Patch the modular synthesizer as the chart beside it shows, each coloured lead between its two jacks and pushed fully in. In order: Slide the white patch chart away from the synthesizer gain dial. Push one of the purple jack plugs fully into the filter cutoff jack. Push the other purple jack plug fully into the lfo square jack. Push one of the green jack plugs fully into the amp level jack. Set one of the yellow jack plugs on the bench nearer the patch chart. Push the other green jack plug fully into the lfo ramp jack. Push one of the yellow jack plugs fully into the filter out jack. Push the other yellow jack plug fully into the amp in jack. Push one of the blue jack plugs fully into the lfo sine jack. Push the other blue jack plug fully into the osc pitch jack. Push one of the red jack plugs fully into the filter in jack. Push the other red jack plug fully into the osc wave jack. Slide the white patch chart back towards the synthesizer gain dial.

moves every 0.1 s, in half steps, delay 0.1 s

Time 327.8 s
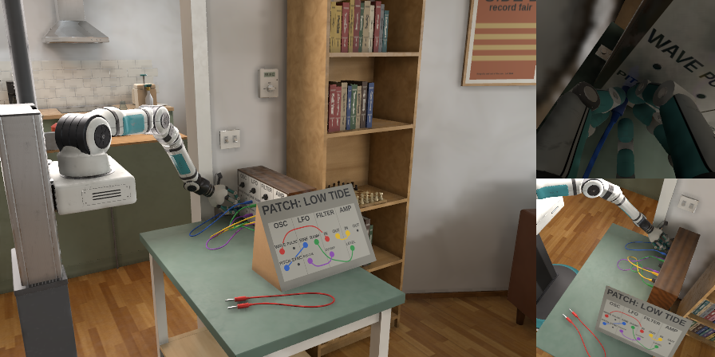C516 R459668740566559546533532411021t500486647i515495646m509513647r484521647l475492647e398556645

R461450452481478516500
R464452444478474513500
R470454439479472512500
R476458438480472510500
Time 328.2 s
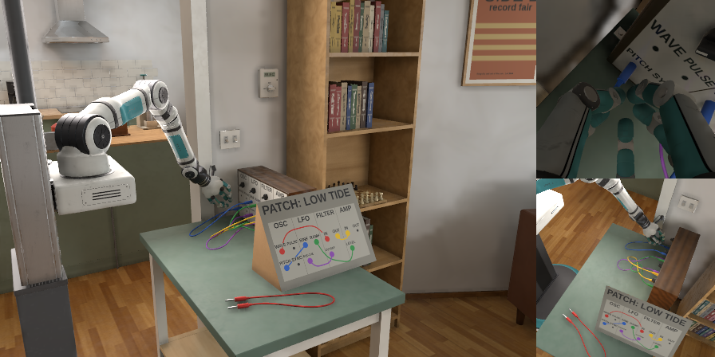C516 R451658731552571547545524414021t500486647i515495646m509513647r484521647l475492647e399533641

R481464434480470507500
R485470432480470507500
R489474430480470507500
R493478428482468507500
